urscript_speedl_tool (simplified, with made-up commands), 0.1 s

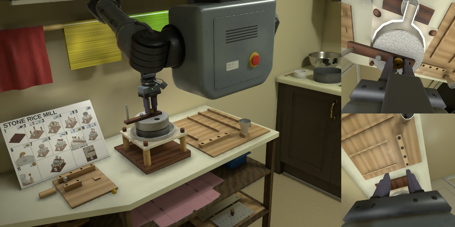R 139 503 1497, 0 100 0, 45 0 -89, 44. L -125 533 1381, 0 100 0, 75 0 66, 29. Base. Camera 776, -2 37 93, 100 6 0

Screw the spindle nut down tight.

right: speedl(in_tool([0.000, 0.000, 0.000, 0.00, 0.00, 0.00]), a=5)
right: rq_move(137)
left: speedl(in_tool([0.000, 0.000, 0.000, 0.00, 0.00, 0.00]), a=5)
left: rq_move(136)
set_base([0.000, 0.000, 0.00])
